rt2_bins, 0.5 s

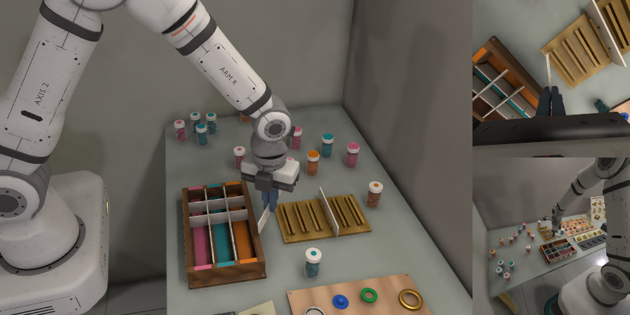R 530 -6 70, 1 0 -100, 80 -60 1, 2. Base. Camera 347 -622 704, 14 78 -61, 97 -22 -5

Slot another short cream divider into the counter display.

0 96 126 128 128 128 57 255 128 128 128
